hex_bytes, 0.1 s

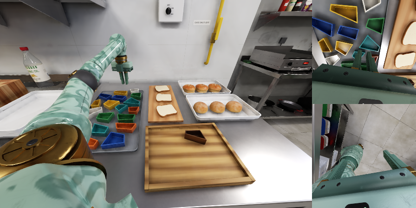R 397 214 -186, 0 100 0, 63 0 -77, 110. L -193 268 643, 0 100 0, 98 0 -18, 15. Base. Head 50 34. Camera 1302, 0 56 83, 100 0 0

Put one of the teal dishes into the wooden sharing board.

8008008008008008000007F98038CA8017FE92CDDD800800800800800
